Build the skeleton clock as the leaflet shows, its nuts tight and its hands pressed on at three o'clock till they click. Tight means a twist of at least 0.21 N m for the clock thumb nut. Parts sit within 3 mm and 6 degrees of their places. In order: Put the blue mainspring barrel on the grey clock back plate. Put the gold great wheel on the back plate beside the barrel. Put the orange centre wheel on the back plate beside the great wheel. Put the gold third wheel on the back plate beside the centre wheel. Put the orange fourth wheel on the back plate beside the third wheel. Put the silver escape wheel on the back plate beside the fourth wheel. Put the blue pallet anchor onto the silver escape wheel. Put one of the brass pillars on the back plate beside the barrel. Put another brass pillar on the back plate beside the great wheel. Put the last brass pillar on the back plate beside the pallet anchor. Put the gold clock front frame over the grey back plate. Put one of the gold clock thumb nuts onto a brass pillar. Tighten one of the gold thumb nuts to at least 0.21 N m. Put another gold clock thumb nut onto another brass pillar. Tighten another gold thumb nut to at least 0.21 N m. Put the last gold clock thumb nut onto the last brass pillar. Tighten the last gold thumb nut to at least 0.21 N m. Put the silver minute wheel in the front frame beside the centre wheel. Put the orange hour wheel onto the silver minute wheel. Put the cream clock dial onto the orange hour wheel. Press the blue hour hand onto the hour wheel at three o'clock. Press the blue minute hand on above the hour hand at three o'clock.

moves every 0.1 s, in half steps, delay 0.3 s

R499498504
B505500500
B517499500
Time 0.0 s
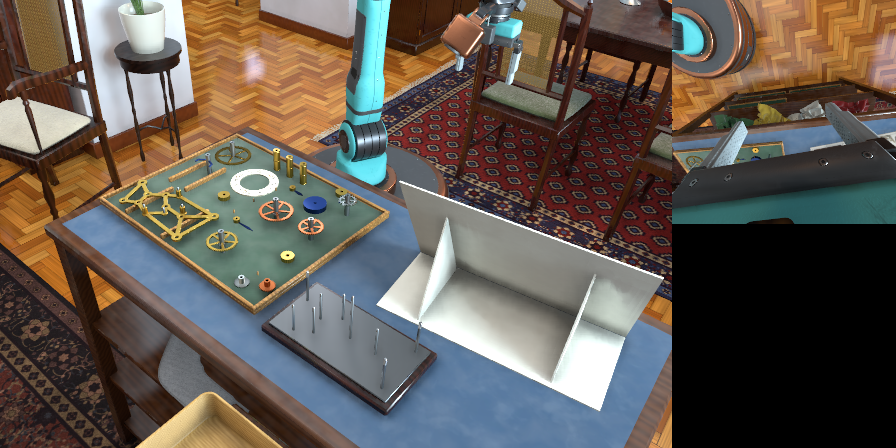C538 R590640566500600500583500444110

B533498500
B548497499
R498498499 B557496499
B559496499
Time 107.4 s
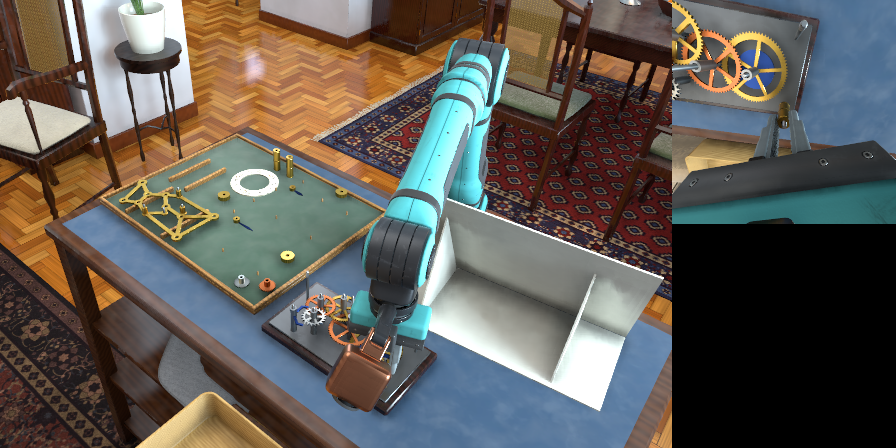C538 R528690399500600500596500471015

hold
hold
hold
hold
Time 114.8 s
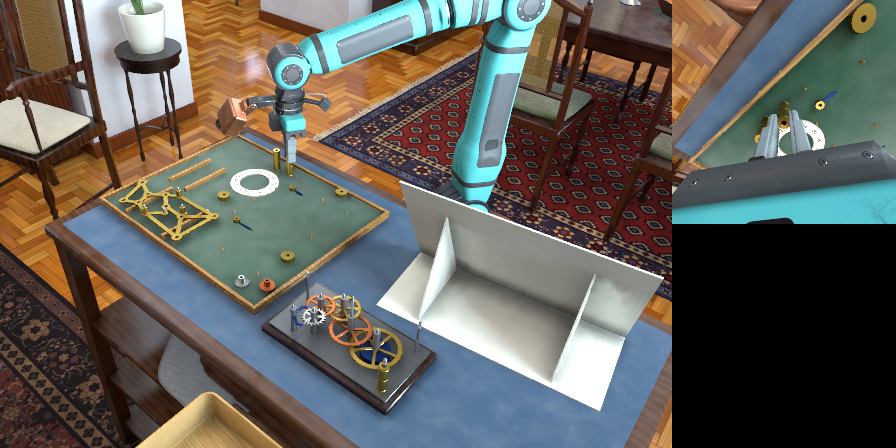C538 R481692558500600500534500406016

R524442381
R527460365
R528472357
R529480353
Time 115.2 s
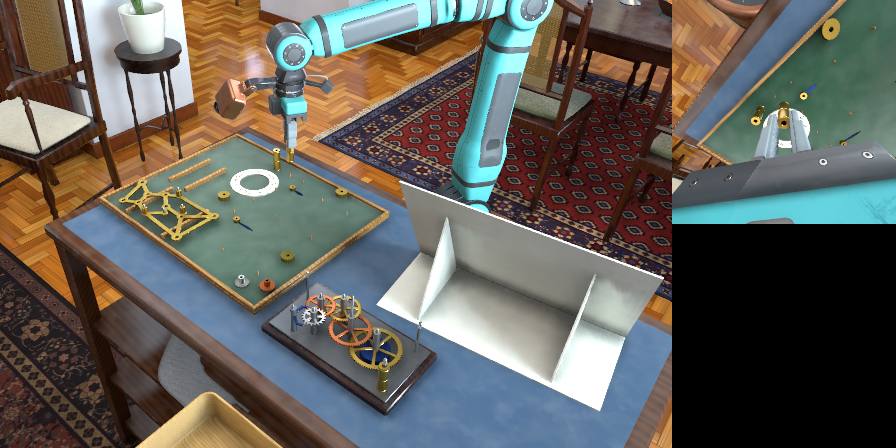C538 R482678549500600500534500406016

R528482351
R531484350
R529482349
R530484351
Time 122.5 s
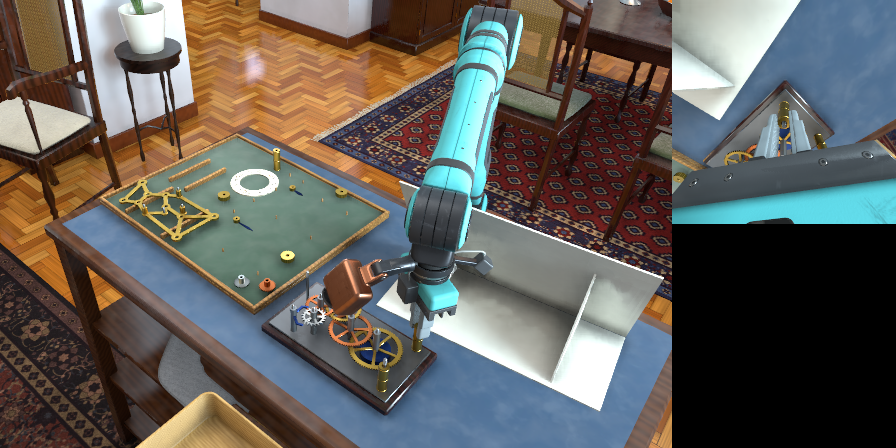C538 R544690418500600500534500406015

R499502502
hold
R499502504
hold
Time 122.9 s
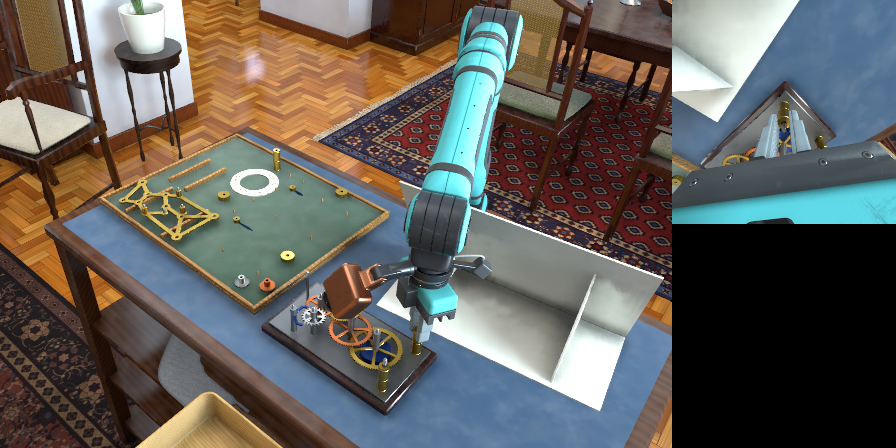C538 R544692418500600500534500406015

hold
R499496502
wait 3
R499496502500500500514
R499498502500500500509
hold
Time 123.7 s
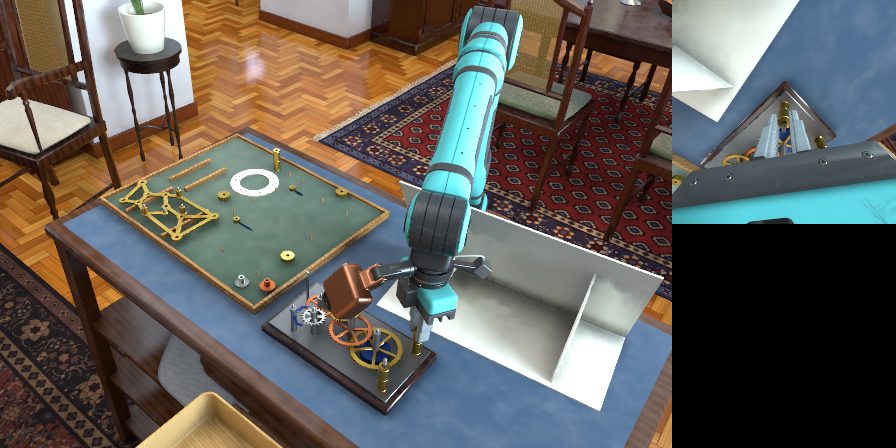C538 R544692418500600500534500406015

R501486504
R501468504501500498500
R493440508
R485416512
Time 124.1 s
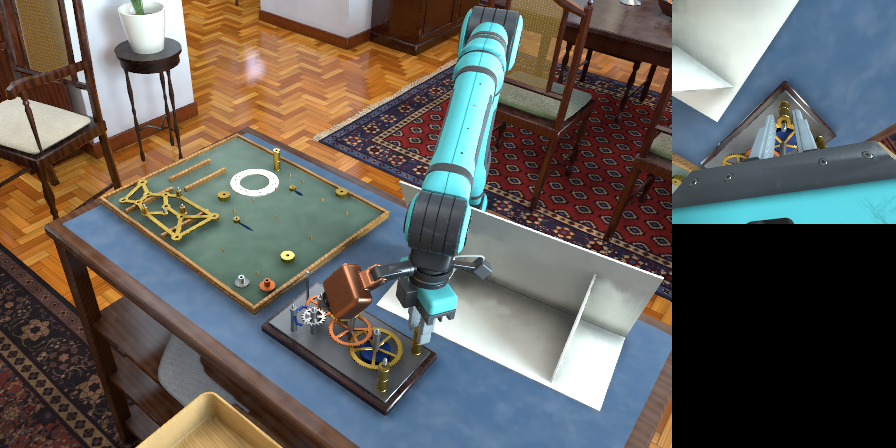C538 R544692418500600500534500406024

R461412526500500500505
R431422545500500500504
R402448565
R381472576500500500506
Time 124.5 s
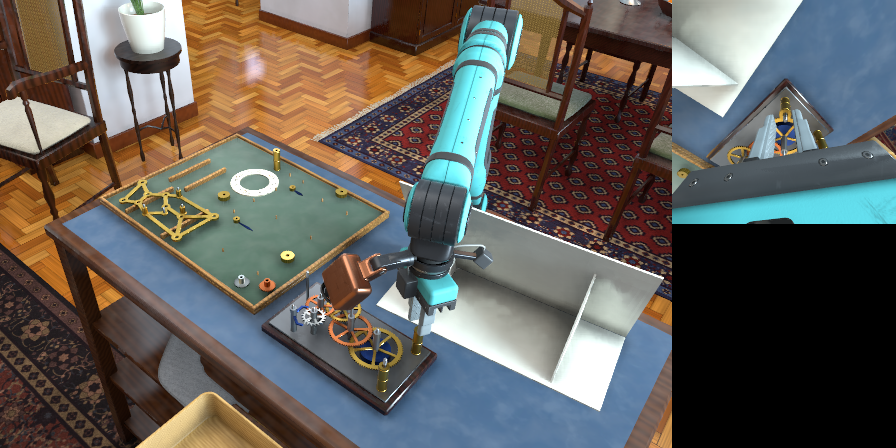C538 R543685419500600500534500406024

R376490585
R375500589
R378504596
R386504605
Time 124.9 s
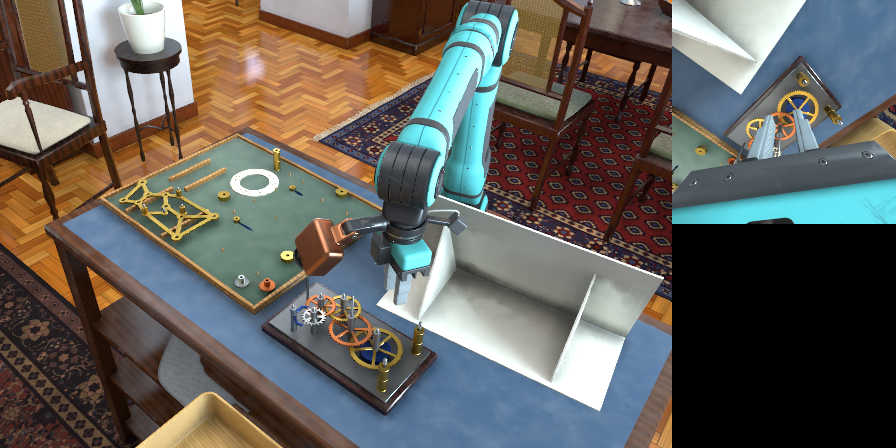C538 R530675427501600500534500406030

R395504615
R405504623499500502506
R417504630
R425504637499500502497
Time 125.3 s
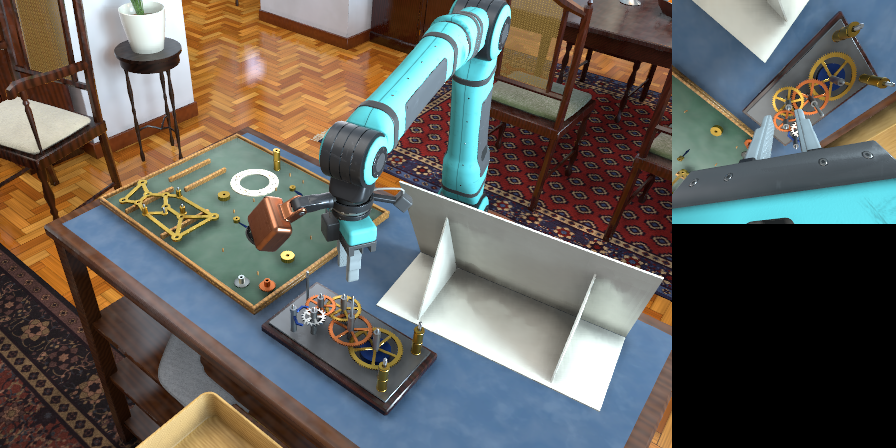C538 R511676441501600500534500406030

R438504642
R445504646
R455506648502500501500
R463504650
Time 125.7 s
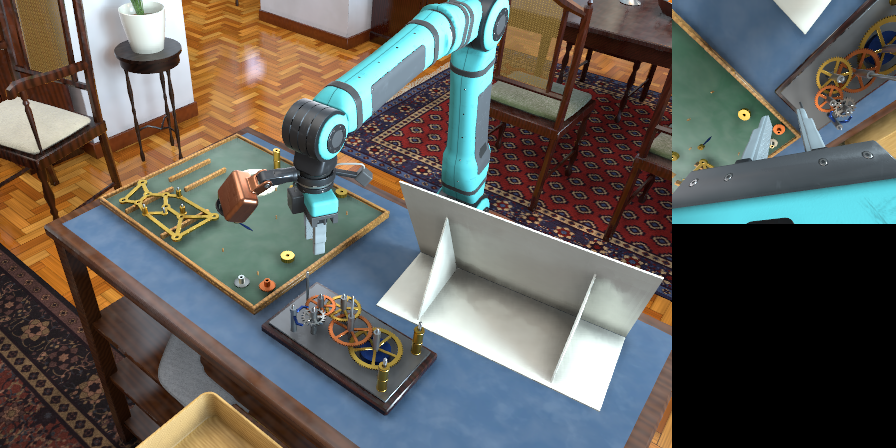C538 R497677460501600499534499406035

R467506652
R470504653
R470504653
R470504653
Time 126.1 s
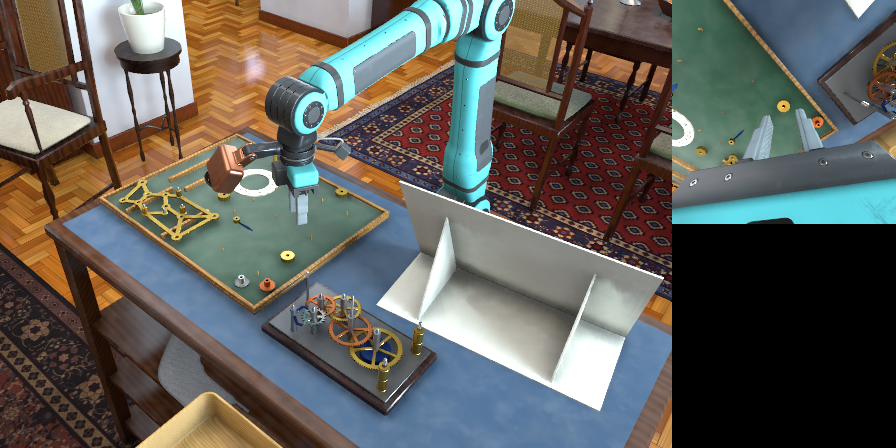C538 R489678483501600499534499406033

R470504653
R470504653
R472504654
R472506654
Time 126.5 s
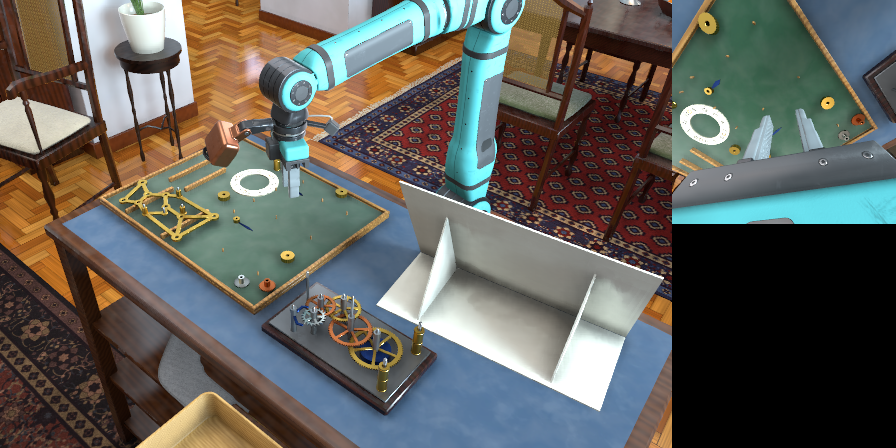C538 R484679506501600499534499406033

R473506652
R472508649
R472510647
R472516643
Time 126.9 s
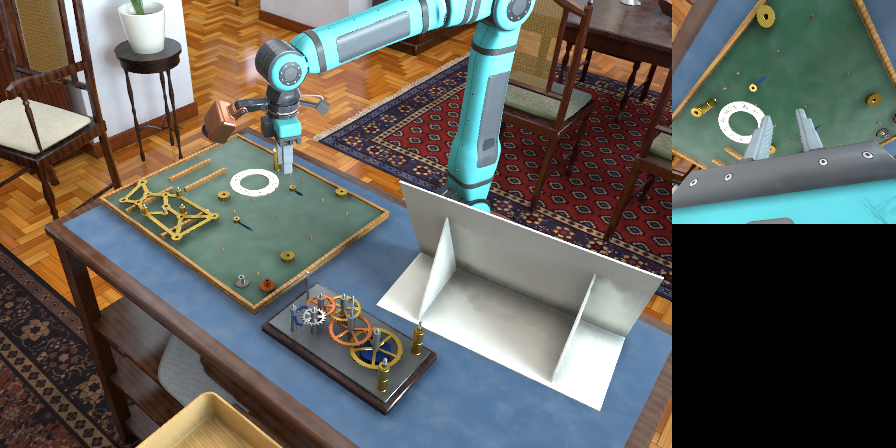C538 R479680530501600499534499406033

R477524623
R483532596
R490530562
hold
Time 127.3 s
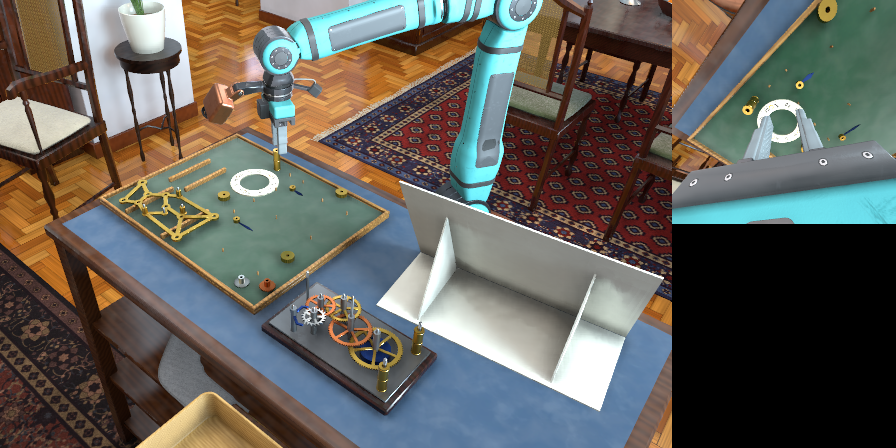C538 R475682553501600499534499406033

hold
hold
hold
R502498501
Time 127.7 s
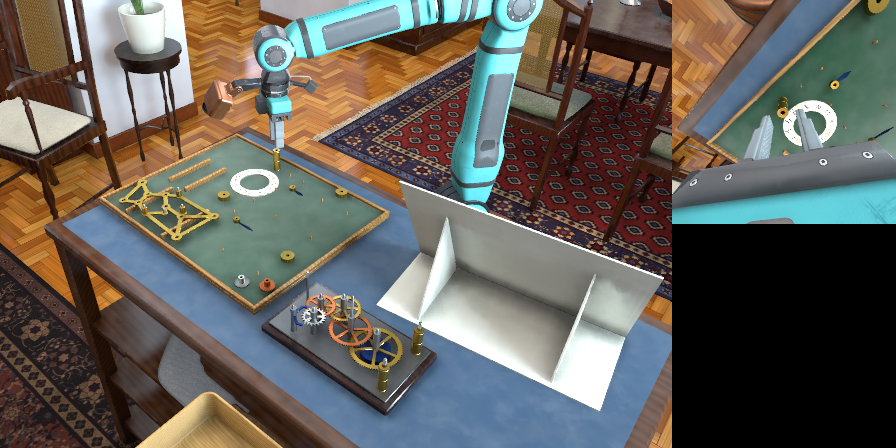C538 R472687565501600500534499406033

hold
R504498499
hold
R505498498
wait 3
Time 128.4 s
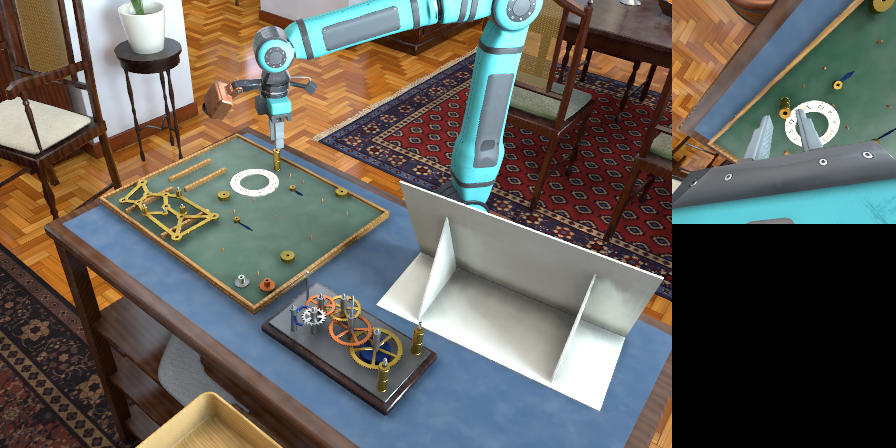C538 R472687566501600500534500406033

R500514500499500502500
R498530499
R498542499
R500542500
